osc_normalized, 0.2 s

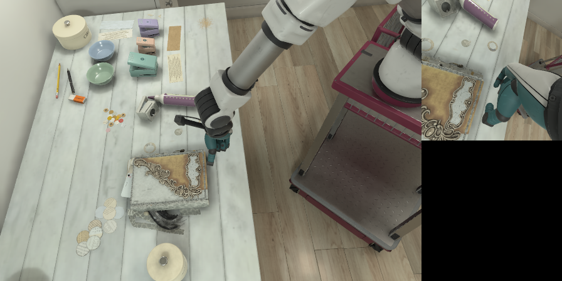R 768 -384 805, 43 24 -87, -75 -43 -50, 26, tips 16 18 107, 16 75 107, 6 44 74, -10 40 66. Camera 1020 -100 1552, -33 -38 -86, -66 75 -7

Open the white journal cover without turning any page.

[0.054, -0.022, -0.097, 0.016, -0.011, 0.000, 0.45, 0.000, 0.000, 0.000, 0.000, 0.000, 0.000, 0.000, 0.000, 0.000, 0.000, 0.000, 0.000]
